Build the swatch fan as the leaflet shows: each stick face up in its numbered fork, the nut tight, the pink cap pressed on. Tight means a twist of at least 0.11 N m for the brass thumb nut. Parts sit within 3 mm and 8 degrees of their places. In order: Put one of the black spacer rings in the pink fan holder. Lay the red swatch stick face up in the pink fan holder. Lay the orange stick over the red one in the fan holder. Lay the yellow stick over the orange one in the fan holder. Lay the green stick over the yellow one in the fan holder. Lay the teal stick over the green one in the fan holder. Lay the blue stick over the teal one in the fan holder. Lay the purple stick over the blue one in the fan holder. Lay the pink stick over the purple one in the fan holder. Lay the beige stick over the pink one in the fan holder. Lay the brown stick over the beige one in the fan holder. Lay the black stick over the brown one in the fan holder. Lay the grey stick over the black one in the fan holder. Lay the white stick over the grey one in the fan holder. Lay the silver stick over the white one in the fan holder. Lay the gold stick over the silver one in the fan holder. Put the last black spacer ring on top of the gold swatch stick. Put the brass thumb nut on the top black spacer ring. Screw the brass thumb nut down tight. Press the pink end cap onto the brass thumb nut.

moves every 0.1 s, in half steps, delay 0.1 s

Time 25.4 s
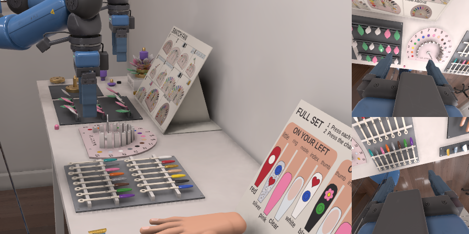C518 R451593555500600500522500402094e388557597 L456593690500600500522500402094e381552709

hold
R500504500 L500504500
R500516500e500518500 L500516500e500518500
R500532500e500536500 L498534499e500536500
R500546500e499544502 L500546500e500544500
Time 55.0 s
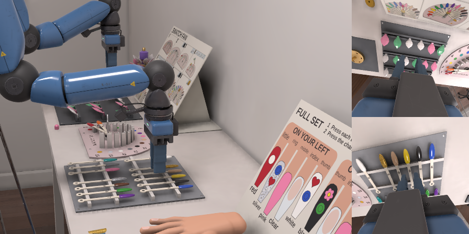C518 R489640579500600500527500404020e409582573 L445617740501600500527499404031e384580693

R500528500500500500480
R500516500
R500506500
hold
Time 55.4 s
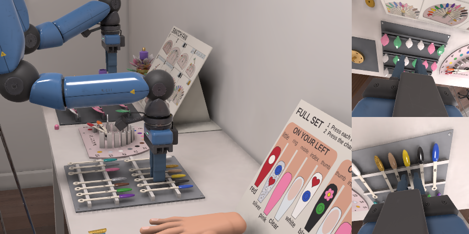C518 R489644579500600500527500404018e409582573 L445617740501600500527499404031e384580693

hold
hold
hold
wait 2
R500484500
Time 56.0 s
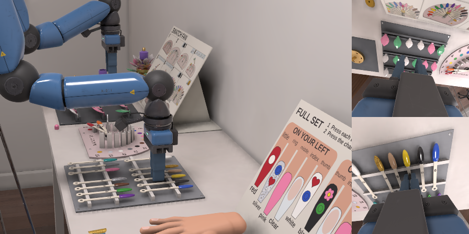C518 R489645579500600500527500404007e409582573 L445617740501600500527499404031e384580693

R500466500
R499444502
R497426508500496500500
R485426532500486500500
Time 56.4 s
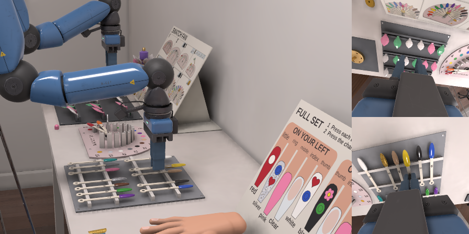C518 R489633580500600500528500404007e409582573 L445617740501600500527499404031e384580693

R474440559500474500500
R462466587499462502500
R451488607500452503500
R448498614502448501500
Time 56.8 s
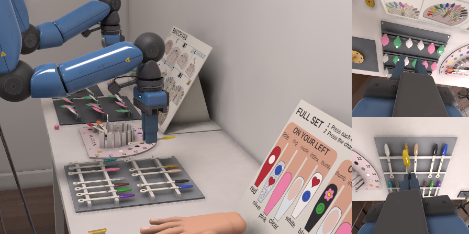C518 R481625597500600499553499415007e406583576 L445617740501600500527499404031e384580693

R448500617502448501500
R448500617502448501500
R448500617502446501500
R448500617502446501500
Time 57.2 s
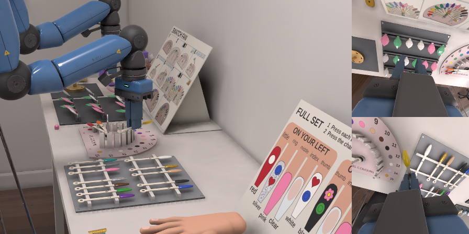C518 R469624623500600499582499442007e404583581 L445617740501600500527499404031e384580693

R448500617502448501500
R447502619502448501500
R448502617502448501500
R451504611503450500500
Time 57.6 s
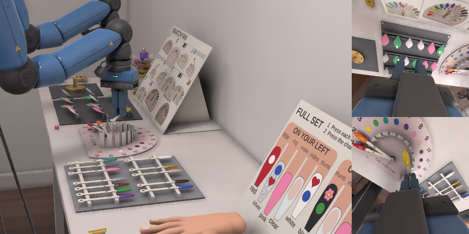C518 R458625648500600499598500478007e406581590 L445617740501600500527499404031e384580693

R453506605503452500500
R463508583502462501500
R474508559502474501500
R487508533502486501500
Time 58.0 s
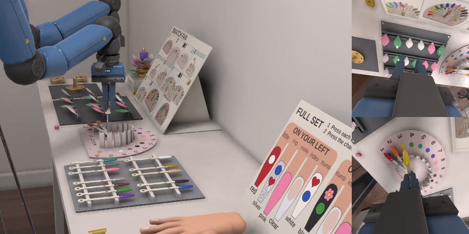C518 R450626666500600500600500506007e408578599 L445617740501600500527499404031e384580693

R494504513500494500500
hold
hold
R500500500
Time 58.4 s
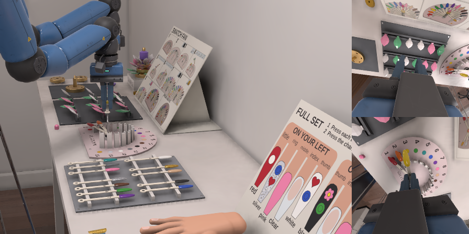C518 R449627668500600500600500509007e408578600 L445617740501600500527499404031e384580693

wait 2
R500502500
R500508500
R500520500
R500528500
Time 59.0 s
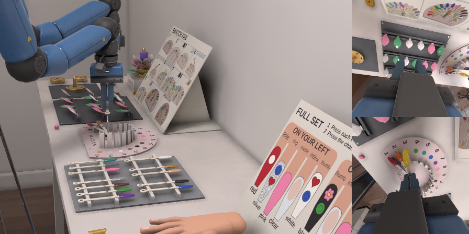C518 R449628668500600500600500509007e408578601 L445617740501600500527499404031e384580693

R498534499
R500536500
R500536500
R500534500
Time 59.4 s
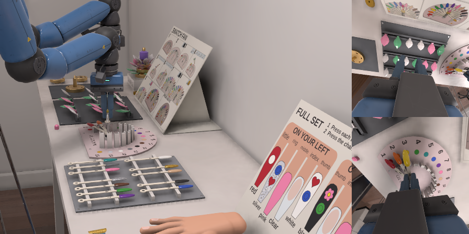C518 R449636668500600499600500509007e408578600 L445617740501600500527499404031e384580693

R498526499
R500520500
R500512500
R500504500501500498513
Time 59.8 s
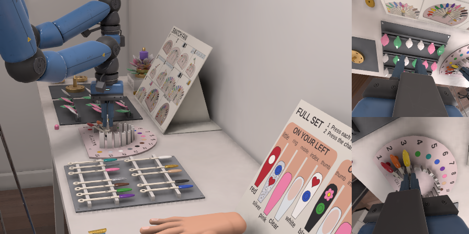C518 R449642668500600500600500509007e408578600 L445617740501600500527499404031e384580693

hold
hold
hold
hold
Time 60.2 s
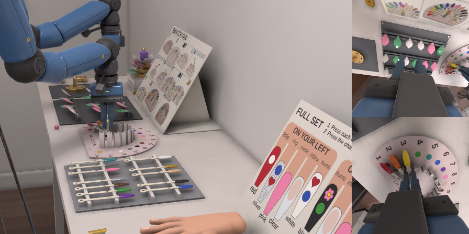C518 R449642668501600500600499509020e407578600 L445617740501600500527499404031e384580693

hold
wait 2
R500486500
R500468500
R500444500
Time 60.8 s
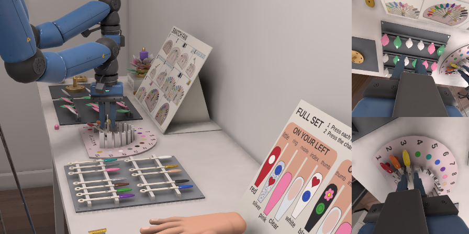C518 R449640668501600500600499509020e407578600 L445617740501600500527499404031e384580693

R498430496
R501440483499506502500
R504460460499514502500
R505480425500526500500
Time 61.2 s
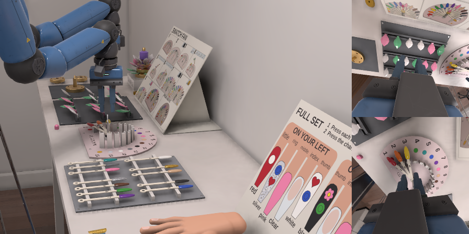C518 R449627666500600500600500506020e407579597 L445617740501600499527499404031e384580693

R506494395500538500500
R508500379500544500500
R509502372499546502500
R507502371499546502500
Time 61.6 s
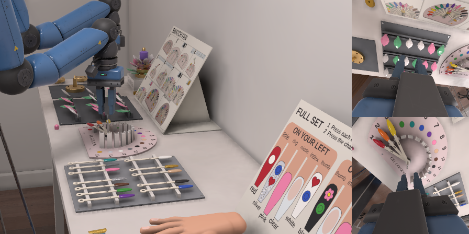C518 R451625643500600501597500477020e399583581 L445617740501600499527499404031e384580693

R509500372498546499500
R509500372498546499500
R507502371497546500500
R507502371497546500500
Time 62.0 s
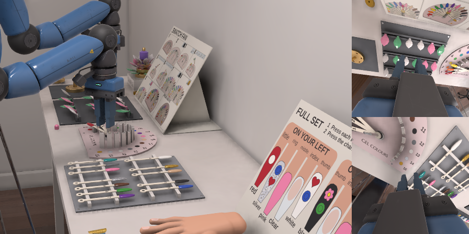C518 R453625615500600501584500446020e387584570 L445617740501600499527499404031e384580693

R509502372498548499500
R509502372498548499500
R507506371497546500500
R509518372497544500500
